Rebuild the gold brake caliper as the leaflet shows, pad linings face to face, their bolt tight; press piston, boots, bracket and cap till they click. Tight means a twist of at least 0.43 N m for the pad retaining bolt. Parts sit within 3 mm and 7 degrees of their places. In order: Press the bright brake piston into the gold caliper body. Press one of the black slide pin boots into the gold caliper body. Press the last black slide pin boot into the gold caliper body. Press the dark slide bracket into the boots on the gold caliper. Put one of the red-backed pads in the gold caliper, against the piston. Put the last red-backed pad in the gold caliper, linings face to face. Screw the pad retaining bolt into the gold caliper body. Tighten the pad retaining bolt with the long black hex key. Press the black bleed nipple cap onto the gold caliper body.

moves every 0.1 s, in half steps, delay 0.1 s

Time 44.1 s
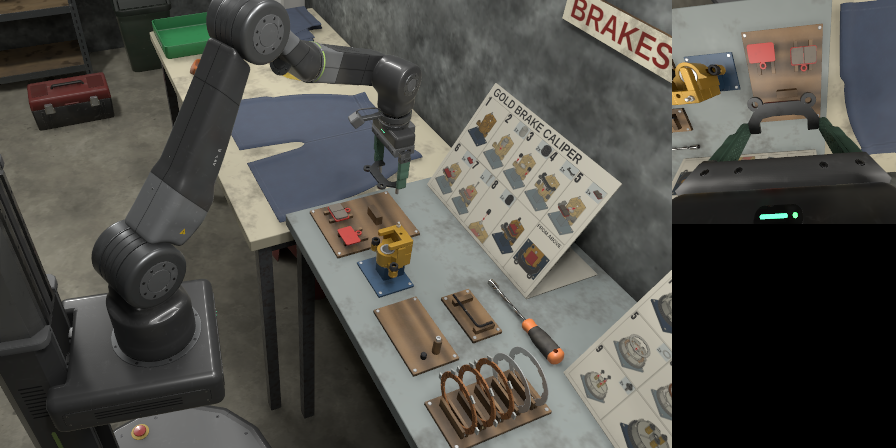C541 R531702532501600500461500592099e464598487

R488486396
R489498393
R489500393
R488500396
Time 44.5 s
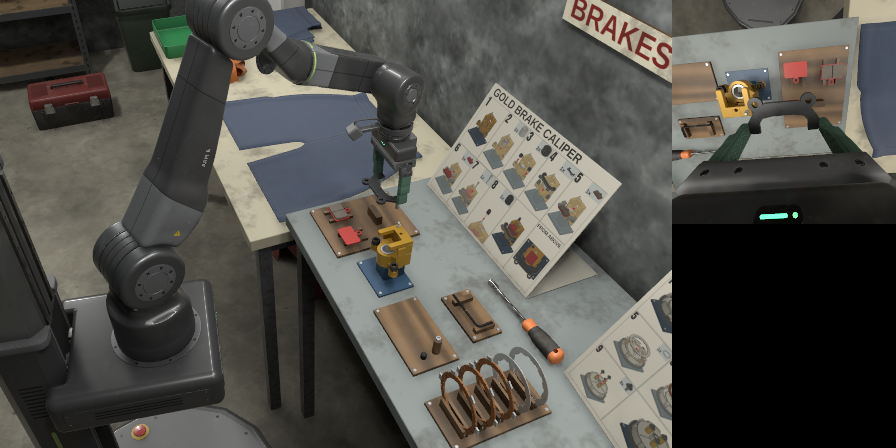C541 R529697510500600500461500592099e459590474

R487502402
R490522428
R495542456
R497550480
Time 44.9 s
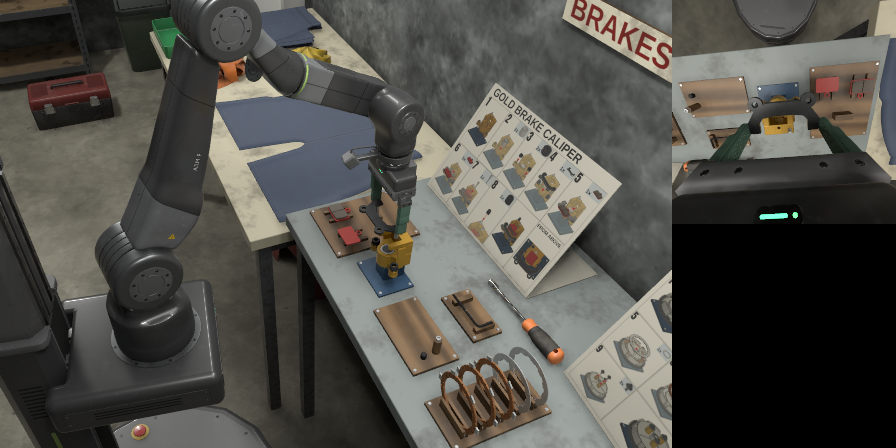C541 R527700490500600501461500592099e457586465

R499546494
R498538499
R498528500
R498514499
